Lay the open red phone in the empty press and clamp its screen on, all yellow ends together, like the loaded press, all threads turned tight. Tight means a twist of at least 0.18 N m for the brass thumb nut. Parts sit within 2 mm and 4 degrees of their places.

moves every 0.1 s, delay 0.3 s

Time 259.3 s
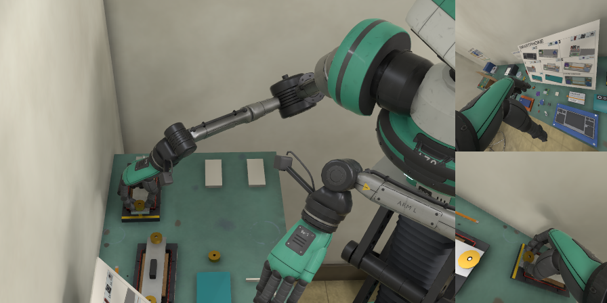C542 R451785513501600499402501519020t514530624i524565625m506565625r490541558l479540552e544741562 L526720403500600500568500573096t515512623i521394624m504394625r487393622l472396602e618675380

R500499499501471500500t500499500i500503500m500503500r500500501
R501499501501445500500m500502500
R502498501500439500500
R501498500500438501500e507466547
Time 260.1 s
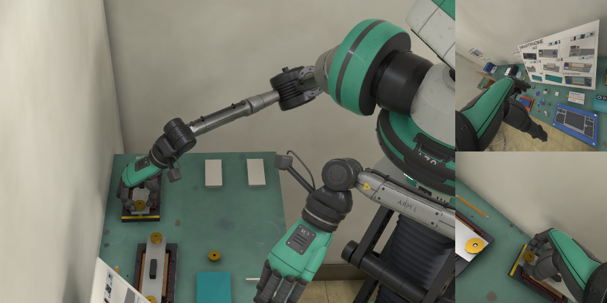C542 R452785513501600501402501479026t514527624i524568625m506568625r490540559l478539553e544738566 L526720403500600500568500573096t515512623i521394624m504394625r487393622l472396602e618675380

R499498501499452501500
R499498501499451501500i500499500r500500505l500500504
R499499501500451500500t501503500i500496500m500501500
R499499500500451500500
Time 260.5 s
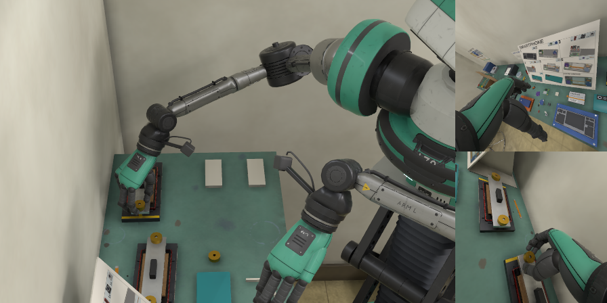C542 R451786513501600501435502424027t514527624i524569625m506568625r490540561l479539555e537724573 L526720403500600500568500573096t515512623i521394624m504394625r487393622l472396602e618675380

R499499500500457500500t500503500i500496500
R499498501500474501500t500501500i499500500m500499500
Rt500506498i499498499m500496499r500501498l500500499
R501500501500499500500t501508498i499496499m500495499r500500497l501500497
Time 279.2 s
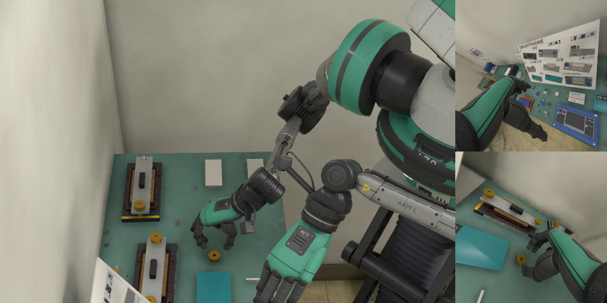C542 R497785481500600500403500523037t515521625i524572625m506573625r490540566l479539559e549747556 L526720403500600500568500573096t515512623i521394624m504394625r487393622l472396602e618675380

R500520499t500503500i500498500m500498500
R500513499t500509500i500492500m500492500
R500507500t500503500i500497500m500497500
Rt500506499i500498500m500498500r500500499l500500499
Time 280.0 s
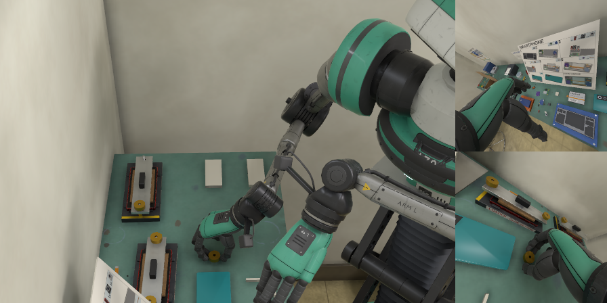C542 R497795481500600500403500522027t515526624i524568625m506568625r490540566l479539559e551748556 L526720403500600500568500573096t515512623i521394624m504394625r487393622l472396602e618675380

Ri499494499l501501498
Rt501509498r500500497l500500498
Rl500500498
Rm500496499r500500497l500500498
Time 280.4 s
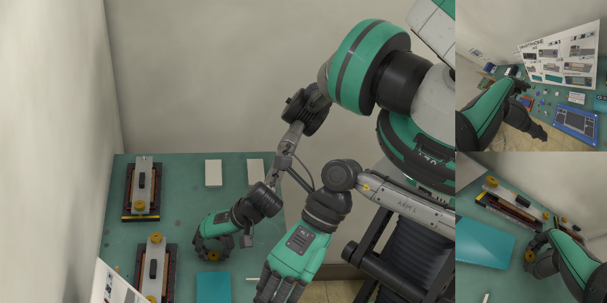C542 R497795481500600500403500523021t515531624i523566625m506566624r491540562l479539555e551748556 L526720403500600500568500573096t515512623i521394624m504394625r487393622l472396602e618675380

hold
hold
R500490501t502513496i499492498m500494499r499501499l500501499
R499478503500498500500t502514495i499491497m500494498e493494506
R494463510500493500500t501510497i500494498m500496499
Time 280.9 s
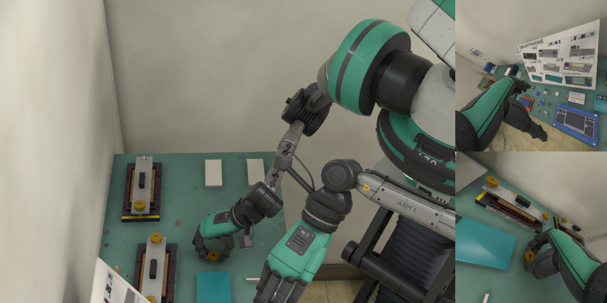C542 R497795481500600500403500523020t515531624i523566625m506565624r491540558l479540552e551748556 L526720403500600500568500573096t515512623i521394624m504394625r487393622l472396602e618675380

R489457519500489500500i499493498r500501499l500501499
R481466533500486500500t501512496m500496498
R473480546500484500500t502514496i499492498m500495498r500502499
R468491553500484500500t502515496i499491498m500494498
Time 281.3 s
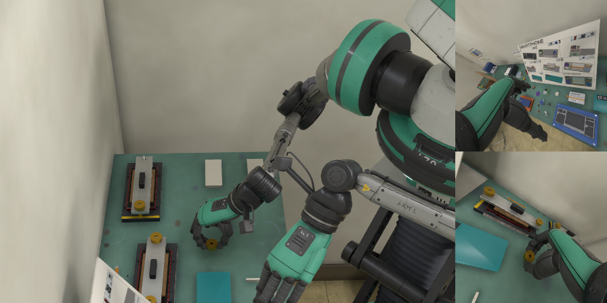C542 R495784484500600500401500516020t515531624i524566625m506565625r490541557l479541552e549745559 L526720403501600500568500573096t515512623i521394624m504394625r487393622l472396602e618675380

R466496555500484501500
R465499556500485501500
R465499556501485501500
R465499556501485501500e512489509
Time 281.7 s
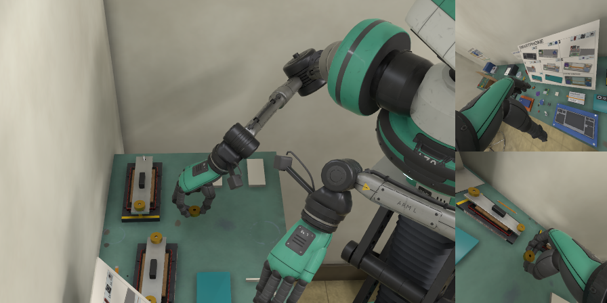C542 R483777503501600500400501494020t515531624i524566625m506565625r490543556l478542551e553732575 L526720403500600500568500573096t515512623i521394624m504394625r487393622l472396602e618675380

R465498556500486501500e509501501
R466499557500486501500e500500500
R467499556500485501500e491501498
R469500552501485501500e485502496
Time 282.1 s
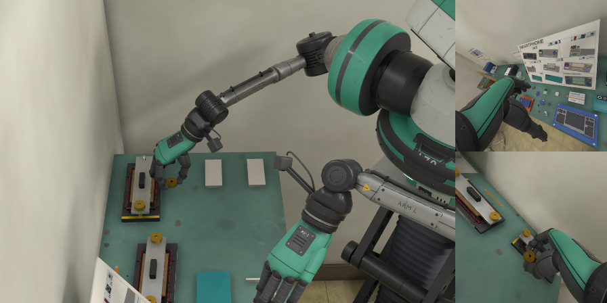C542 R469777527501600500404501472020t515531624i524566625m506565625r490543556l478542551e560723583 L526720403500600500568500573096t515512623i521394624m504394625r487393622l472396602e618675380

R472501545501487501500
R481507532501490500500
R489512518500493500500
R496509507500496501500
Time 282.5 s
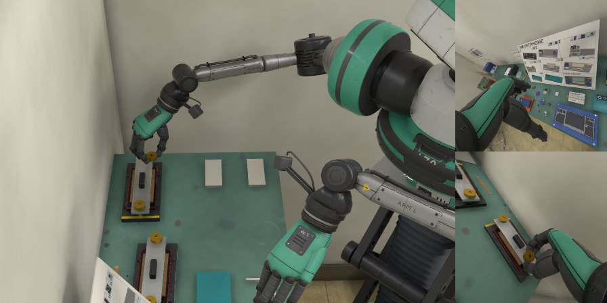C542 R455777549500600500412500452020t515531624i524566625m506565625r490543556l478542551e557724582 L526720403500600500568500573096t515512623i521394624m504394625r487393622l472396602e618675380

R499503502
R501500500t501512496i499492497m500495498
Rt501509498i499493498m500496499
hold
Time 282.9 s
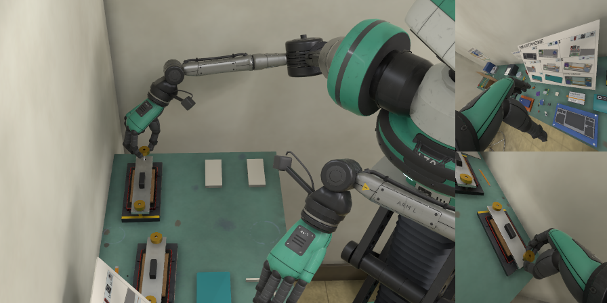C542 R451780557500600499417500445020t515531624i524566625m506565625r490543556l478542551e552724580 L526720403501600500568500573096t515512623i521394624m504394625r487393622l472396602e618675380

hold
R500501501t502511497i499494499
R500503502
R499503501
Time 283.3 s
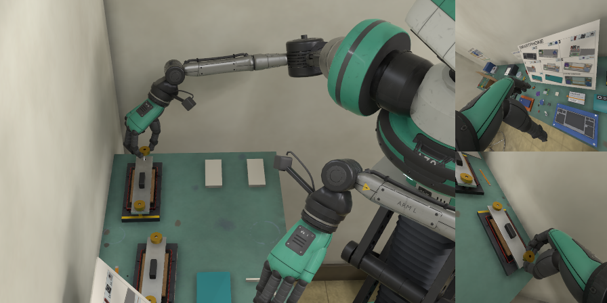C542 R451780557500600500417499445020t515530624i524566625m506565625r490543556l478542551e552724580 L526720403500600500568500573096t515512623i521394624m504394625r487393622l472396602e618675380

R498503500
R497503501
R497504501
R498505500
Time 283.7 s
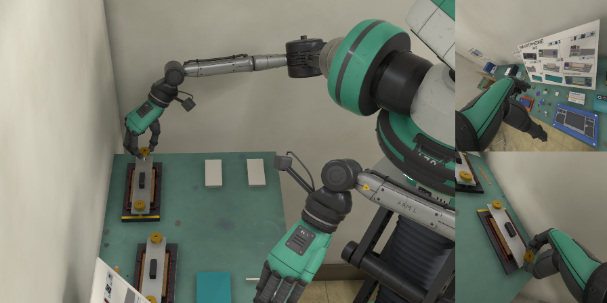C542 R450782557500600500417499445020t515531624i524566626m506565625r490543556l478542551e552724580 L526720403500600500568500573096t515512623i521394624m504394625r487393622l472396602e618675380

R500504500
R500502500
hold
hold
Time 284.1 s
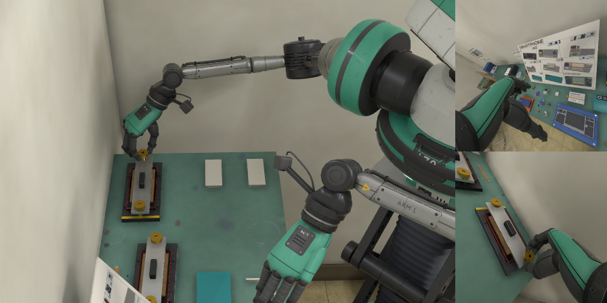C542 R449784557500600500417500445020t515531624i524566626m506565625r490543556l478542551e550725579 L526720403500600500568500573096t515512623i521394624m504394625r487393622l472396602e618675380

hold
R501502500t501509497
R501504500500503500500t501508498i499494498m500497499
R500504500500519500500i499495498e510509497
R500501500500536499500t501507498m500498499e516516494
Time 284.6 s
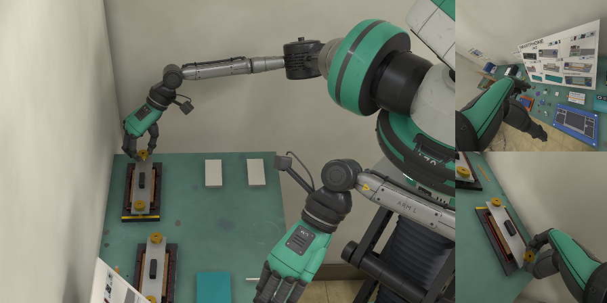C542 R449784557500600500417500445020t515531624i524566626m506565625r490543556l478542551e550725579 L526720403501600500568500573096t515512623i521394624m504394625r487393622l472396602e618675380

R501501500500545499500t501509498m500498499
R500501499500548500500t501510498i499494499m500497499
R500501499500550500500m500496499
R499501500500551500500
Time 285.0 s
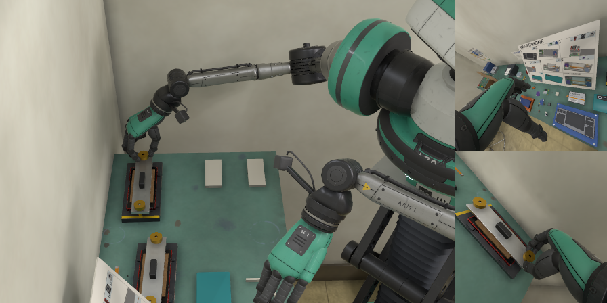C542 R450785557501600500403501476020t515530624i524566625m506565625r490543556l478542551e554728578 L526720403500600500568500573096t515512623i521394624m504394625r487393622l472396602e618675380

R499501500500551500500t503510497
R499501501500552500500t503510497i499495499
R499501501500552499500t501505499i500498500m500499500
R499501501500551499500t500501500i500501500m500501500
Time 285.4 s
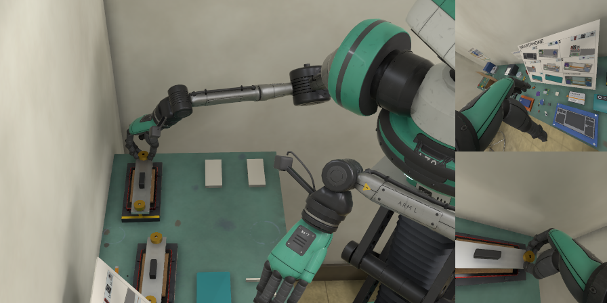C542 R450785557500600500411500546020t514530624i524565625m506564625r490543556l478542551e555738570 L526720403500600500568500573096t515512623i521394624m504394625r487393622l472396602e618675380

R499501501500537499500t499500500i500502500m500502500
R500501501500517499500t501499500i500503500m500503500
Rt501499500i500503500m500503500
R500500501t502499500
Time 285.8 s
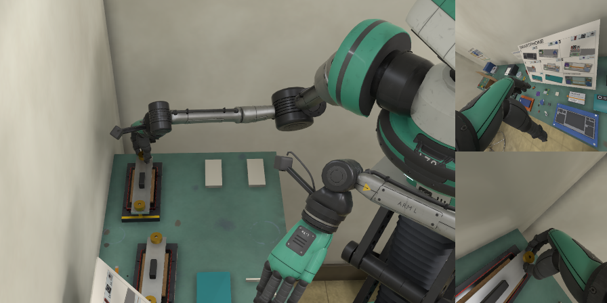C542 R449785556499600500464500593022t513528625i524565625m506565625r490543556l478542551e543745555 L526720403500600500568500573096t515512623i521394624m504394625r487393622l472396602e618675380

R500500500500499500500
R500499499500482500500e512496517
R500496499500458499500
R501495499501442499500t501500500
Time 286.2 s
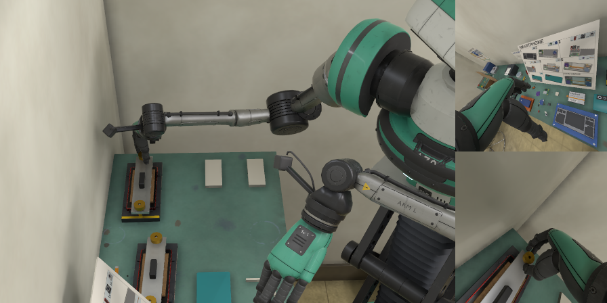C542 R449785557500600500472500596028t513525625i524568625m506568625r490543556l478542551e540746551 L526720403500600500568500573096t515512623i521394624m504394625r487393622l472396602e618675380

R502497500500438500500t500499500r500498503l500499501
R502499501500439501500t500499500r500498506l501498505e527477538
R500499501500442501500t500499500m500501500r500499504l500498504
R500498501500445501500r500500503l501498504
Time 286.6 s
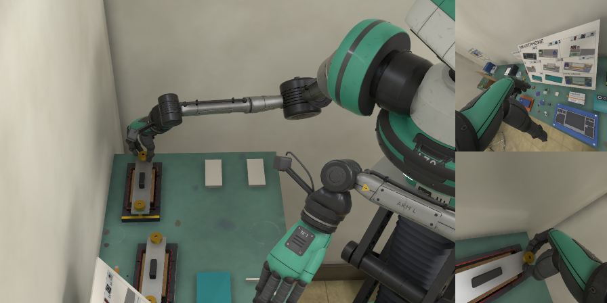C542 R449785556501600500421501562028t515526625i524568625m506568625r490543556l478542551e549743562 L526720403501600500568500573096t515512623i521394624m504394625r487393622l472396602e618675380

R499498501499449501500r500500502l501498503
R499498502499452501500
R499498502499452501500r500500502l500500502
R500499501499451501500r500500502
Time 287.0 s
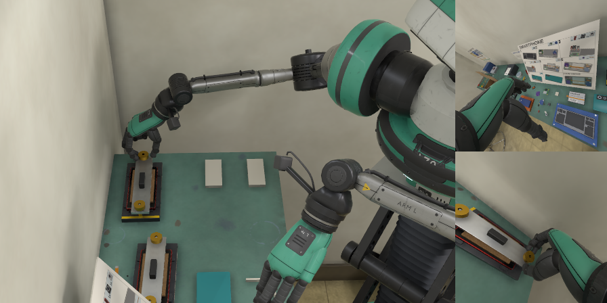C542 R450785557501600501401502484029t514525625i524569625m506569625r490541561l479539556e555732576 L526720403501600500568500573096t515512623i521394624m504394625r487393622l472396602e618675380

R500499500500449501500t501506500i500495500m500496500r500500503l500501502
R499500499500444500500i499500500
R499499500500462500500i500501500m500496500
R499498501500508500500t500502499i500499500m500500499
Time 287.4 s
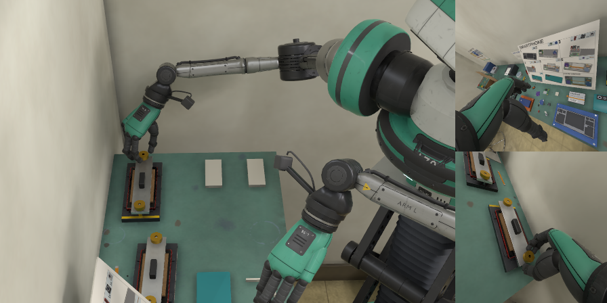C542 R450785557501600500435501424029t514525625i524569625m506569625r490541564l479538558e547725578 L526720403500600500568500573096t515512623i521394624m504394625r487393622l472396602e618675380

R501500500500544500500t500507498i500495499m500499499r500500499l500500499
R503498501499555501500t501511497i499493499m500497499r500500497l501500497
R502497500499555501500t502511497e543520505
R500498499500553501500m500494498r500500497e534529491
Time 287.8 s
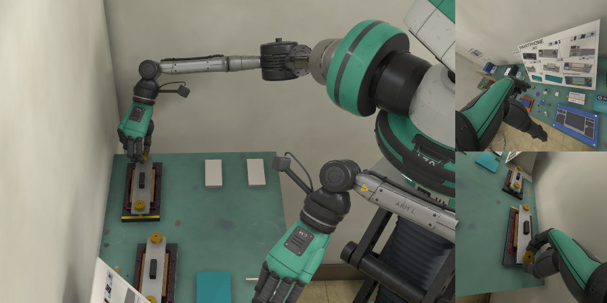C542 R449785557501600501454501411023t514528625i524567625m506566625r490541566l479539559e536722574 L526720403501600500568499573096t515512623i521394624m504394625r487393622l472396602e618675380

R499498499500553501500t502507498i499494498r500500497l500500497
R499498499500555501500
R499499499500557501500t501508498m499494498r500500497
R499498500500559501500r500500497l500501498
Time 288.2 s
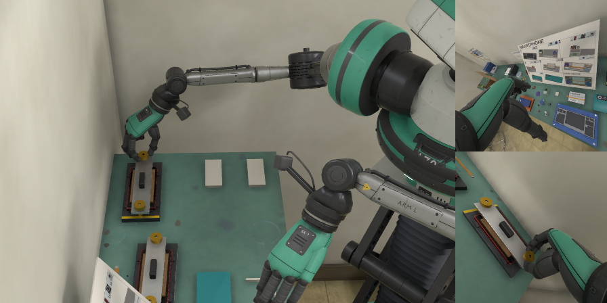C542 R450785557501600500405501469021t515531624i523566626m507567625r490541562l479539556e553731576 L526720403500600500568500573096t515512623i521394624m504394625r487393622l472396602e618675380

R499498500500561500500i500496499
R498498500500562500500t500504499i500498499m500498499r500500499
R498498501500561500500t500501500i500501500m501500500r500500502l500499501
R499498501501530500500t500499500m501502500r500500502
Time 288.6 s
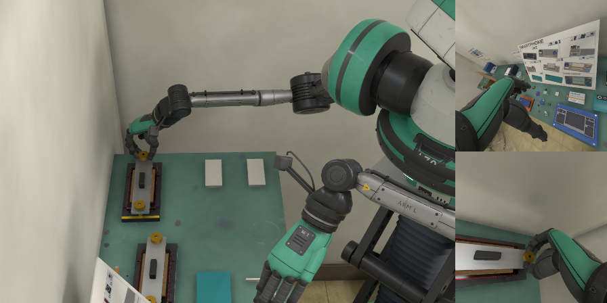C542 R450785556501600499413501550021t515530624i523565625m506566625r490541559l479540553e555742566 L526720403500600500568500573096t515512623i521394624m504394625r487393622l472396602e618675380

R500499500501483500500i500503500m500503500
R502500501501450500500t501499500i500502500e532491536
R503499501501439500500m500501500
R502499501500438500500t500500499m500499500
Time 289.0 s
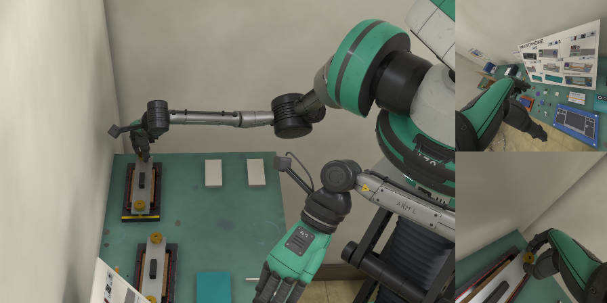C542 R449784556500600500455500589024t514528624i524566625m507567625r490540560l479539554e543747551 L526720403501600500568499573096t515512623i521394624m504394625r487393622l472396602e618675380

R500499501500439501500t500499499m500499500r500500501l500500501
R499499501500442501500t500499500
R499498501500445501500
R500498501499447501500t500499500m500501500r500500502l501500502
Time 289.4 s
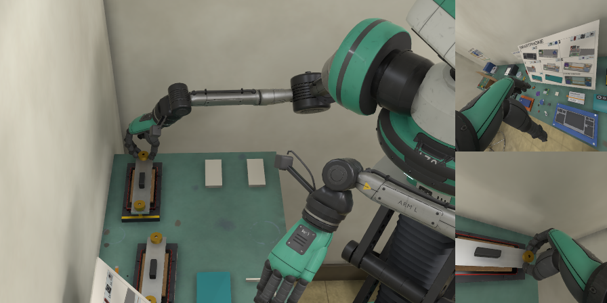C542 R450785557502600500403502525026t515527624i524568625m507568625r490540560l479539554e555742566 L526720403500600500568500573096t515512623i521394624m504394625r487393622l472396602e618675380

R500498501499447501500t500499500l500500503
R499498501499446501500t500501500i500502500r500500505l500500504
R499499500499444501500t500504500
R499499499499444501500m500501500
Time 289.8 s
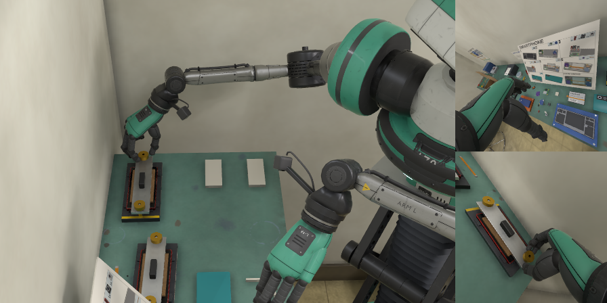C542 R450785557501600501414502449028t515526624i524568625m506569625r491540562l479539556e553730576 L526720403500600500568500573096t515512623i521394624m504394625r487393622l472396602e618675380

R499498500500479501500t500499500
R499498501500526500500t500503499i500497500m500498500r500500499
R502500501500552499500t500508498i499495499m500495499r500500497l501501498
R502498501499556501500t500510498i499495499m500495499l501501497e547522508
